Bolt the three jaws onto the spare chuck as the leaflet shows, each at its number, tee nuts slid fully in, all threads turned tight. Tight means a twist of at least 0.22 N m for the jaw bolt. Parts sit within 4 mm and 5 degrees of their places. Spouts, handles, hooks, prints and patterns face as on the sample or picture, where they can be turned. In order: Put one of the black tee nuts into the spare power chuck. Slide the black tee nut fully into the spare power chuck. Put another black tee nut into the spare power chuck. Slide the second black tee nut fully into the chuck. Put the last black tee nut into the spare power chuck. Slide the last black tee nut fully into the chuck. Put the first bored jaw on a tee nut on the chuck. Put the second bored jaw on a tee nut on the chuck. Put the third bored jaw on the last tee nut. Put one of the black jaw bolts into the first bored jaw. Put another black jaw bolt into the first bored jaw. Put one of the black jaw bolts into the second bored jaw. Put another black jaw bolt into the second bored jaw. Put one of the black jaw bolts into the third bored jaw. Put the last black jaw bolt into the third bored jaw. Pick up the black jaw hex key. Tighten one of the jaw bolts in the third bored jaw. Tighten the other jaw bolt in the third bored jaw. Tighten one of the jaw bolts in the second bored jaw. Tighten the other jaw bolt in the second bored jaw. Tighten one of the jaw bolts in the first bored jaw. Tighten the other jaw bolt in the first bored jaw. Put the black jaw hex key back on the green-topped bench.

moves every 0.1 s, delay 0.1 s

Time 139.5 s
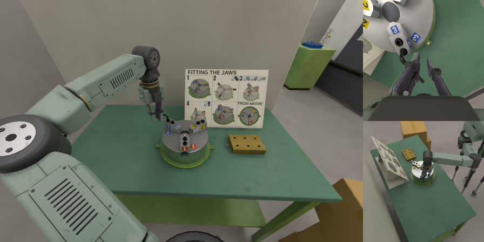C539 R472594367501600500422501437017e433550285

R522499542501496501500
R537500529501496501500
R545500515501497501500
R546499496501497500500
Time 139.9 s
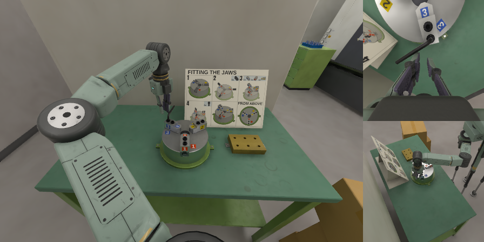C539 R485594382500600500426500433017e447550302

R542499480501496500500
R531500465500496500500
R515500456500497500500e481496479
R496500454500497499500
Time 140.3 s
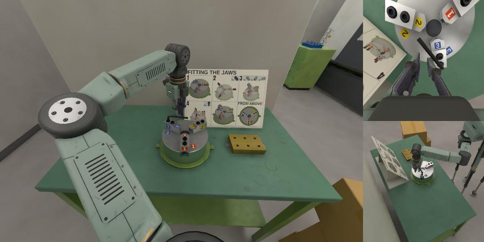C539 R497594372500600501429500429017e447548300

R480500458499496499500
R465500470499496500500
R456499484499496500500
R452500502499496499500
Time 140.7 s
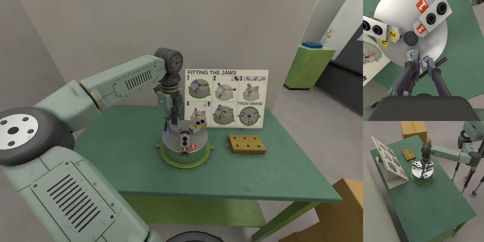C539 R488594356500600501433501426017e435547286

R457500519499496500500
R469501534499497500500
R485501543500497500500
R502500547500496501500
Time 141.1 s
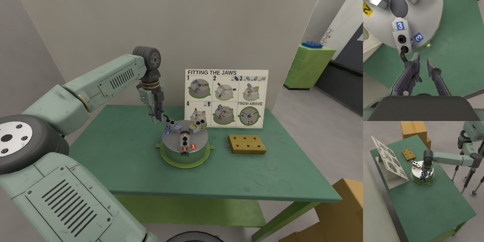C539 R472594369501600500438501422017e435550287

R519500543500496501500
R535500532501497501500
R544500517501497501500
R548499499502497501500
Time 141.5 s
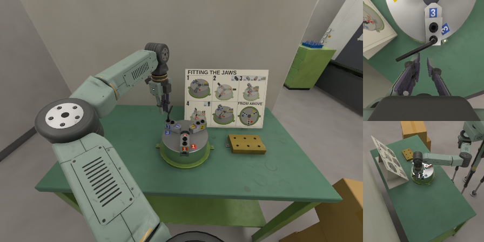C539 R484594382500600499442500418017e447550301

R544499483501496500500
R532499467500496500500
R518500457500496500500e482495479
R498500454500496499500
